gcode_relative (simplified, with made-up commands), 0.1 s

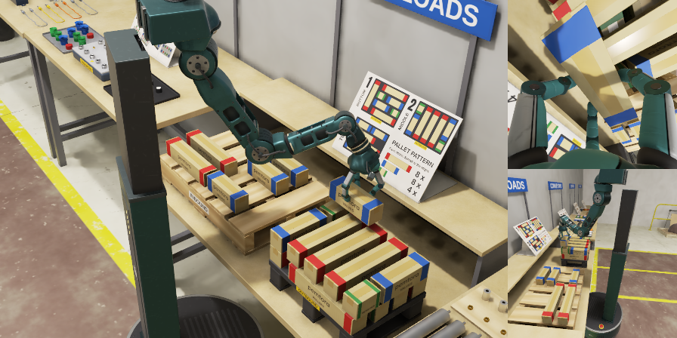R 532 -172 305, -2 0 -100, -72 69 1, 62, tips 0 -34 151, 44 25 153, -29 17 151. Base. Camera -315 -1627 1520, 27 78 -56, 95 -33 -1

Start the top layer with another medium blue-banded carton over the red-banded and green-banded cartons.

G91 G1 X0.4 Y0.7 Z-1.7 A0.0 B0.0 C0.0 S47.4
